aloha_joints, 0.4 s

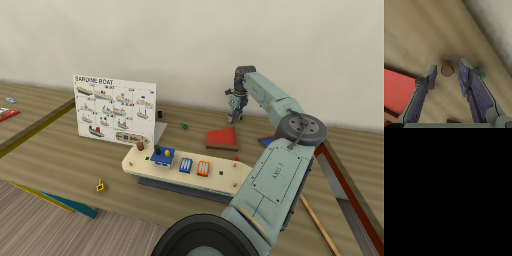R joints 39 99 -93 62 -81 91 -25, 870 -85 838, 0 0 -100, 75 -67 0, 40. Torso joints 600. Base. Head 12 44. Camera 236 17 1334, 70 15 -70, 21 -98 0
[0.674, 1.723, -1.632, 1.081, -1.406, 1.593, -0.437, 0.33, 0.600, 0.000, 0.000, 0.000, 0.211, 0.769]

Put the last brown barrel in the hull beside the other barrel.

[0.675, 1.708, -1.640, 1.087, -1.415, 1.578, -0.434, 0.33, 0.600, 0.000, 0.000, 0.000, 0.211, 0.770]
